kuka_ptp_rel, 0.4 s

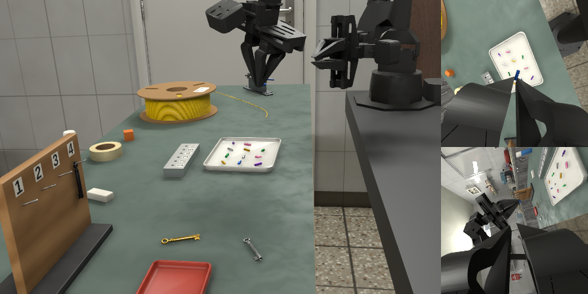R joints 59 -4 152 1 -58 -91, 270 -129 159, 53 85 0, 0 0 -100, 9. L joints 57 32 56 -4 78 104, 375 7 146, 19 -17 -97, -70 67 -25, 3. Camera 291 817 311, 18 -93 -33, -98 -17 -6

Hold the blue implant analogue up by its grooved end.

R: PTP_REL {A1 -0.78, A2 13.04, A3 -17.39, A4 -0.20, A5 4.24, A6 0.50}
L: PTP_REL {A1 1.74, A2 -1.06, A3 0.17, A4 -3.31, A5 2.77, A6 12.62}
L: GRIP(0.0)
